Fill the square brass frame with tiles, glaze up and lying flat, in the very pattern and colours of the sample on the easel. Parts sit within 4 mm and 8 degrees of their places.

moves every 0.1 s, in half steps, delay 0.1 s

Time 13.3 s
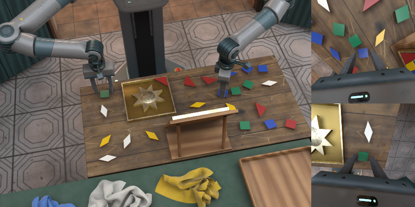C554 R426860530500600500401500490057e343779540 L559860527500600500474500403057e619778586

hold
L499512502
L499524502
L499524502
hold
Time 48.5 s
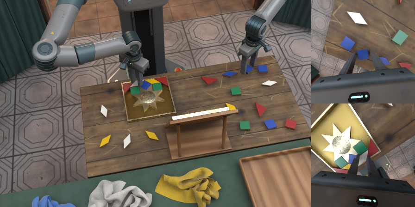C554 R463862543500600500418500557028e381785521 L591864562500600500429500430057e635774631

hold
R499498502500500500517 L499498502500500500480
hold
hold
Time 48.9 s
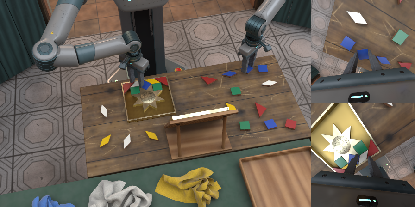C554 R463862543500600500418500557045e381785521 L591864562500600500429500430040e635774631

hold
R495496496500498500500 L494492500500498500496
R483482467500492500500 L480466496500494500500
R471466436500486500500 L459440489498488499500e496480468
R464464419500484500500 L423440476498488499500
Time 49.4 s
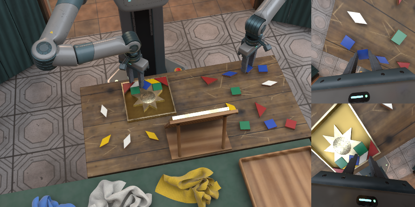C554 R462860540500600500417500555045e380785521 L589861561500600500430500428040e635773630

R463474423500486500500 L393458469
R468484430500488500500 L372478462502496501500
R469488431500490500500 L366486459502496501500e460496363
R471488433498490499500 L365490458e448494358
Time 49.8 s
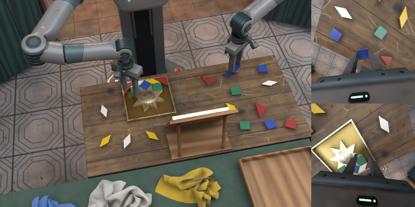C554 R456856526500600500412500548045e372779523 L572854556500600500434500425040e632771616

R471490433497492500500 L364488460500496500500e438494357
R471492433497492500500 L364490460499496502500e430500361
R471494433499492502500 L364490460499496502500e420502366
R469494431500490500500 L365492461499496502500e412502372
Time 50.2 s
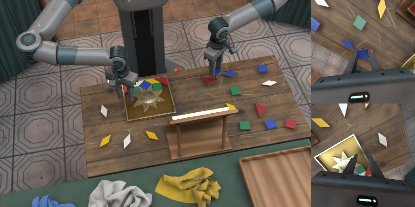C554 R451855515500600500410500543045e368777525 L549853548501600500436501423040e623770592

R471494433500490500500 L365494461e404502376
R471496433498492499500 L365496461499496502500e397504383
R471496433498492499500 L365496458499496502500
R471498433498492499500 L366496459499496502500
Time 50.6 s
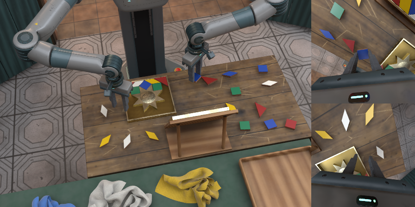C554 R446854503500600500408500538045e365776526 L525852541501600500438501422040e606770570

R471500433499490502500 L366498459499496502500
R471502433499490502500 L365500461
R471502433499490502500 L366500459499496502500e377510426
R471502433498492499500 L366502459e373504433
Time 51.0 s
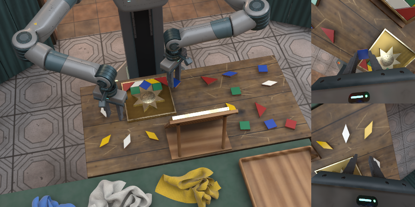C554 R441855491500600500406500533045e364776526 L502852534501600501440501420040e586771554

R472504434498492499500e510500495 L366502459499496502500e372506443
R472508434497492500500e514500493 L366504459499496502500
R474510435499490502500 L368506461499496502500
R475516439499492502500 L377512463
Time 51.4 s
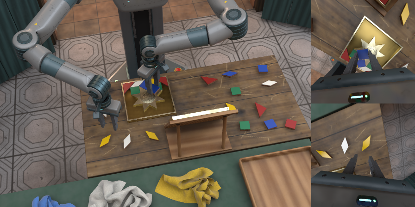C554 R436856479500600500404500528045e365776526 L479853527501600501442501419040e564772543

R479518445499492502500 L388516465497498500500
R484518457497494500500 L410520473497498500500
R489514470 L435520481
R493508484 L465514489497498503500
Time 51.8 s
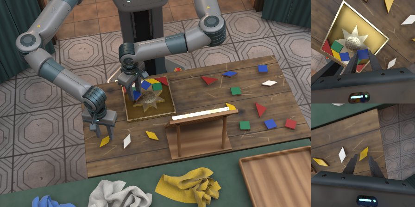C554 R432860470500600500403500523045e368777524 L460856521501600501443501418040e543775538

hold
L500500500
hold
hold
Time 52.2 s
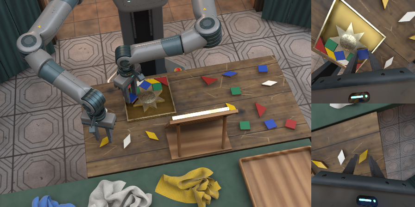C554 R431860468500600500403500523045e368778524 L457858520500600500443500418040e539777538

hold
hold
R503496503 L503498503
L505498504
hold
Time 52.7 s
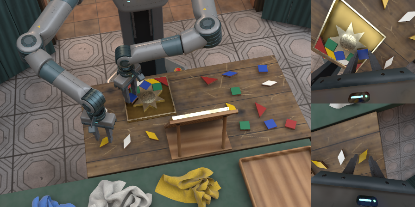C554 R431860468500600500403500523045e368778524 L457858520500600500443500418040e539777538

R503496503
hold
hold
R502506501 L502508501
R502516501 L502518501
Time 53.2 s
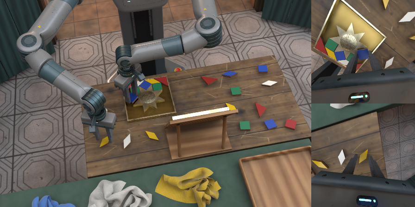C554 R431860468500600500403500523045e369778524 L457858520500600500443500418040e540777538

R500520503 L503522503
R500516503 L505516504
R500508503 L505508504
hold
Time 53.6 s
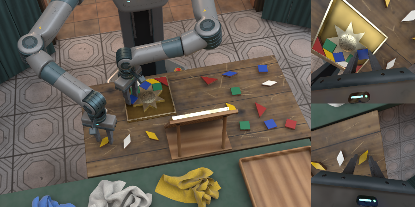C554 R431863468500600500403500523045e369779524 L458861520500600500443500418040e540779538

hold
R503498503
L502498501
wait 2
R500498503500500500479 L502498501500500500517
hold
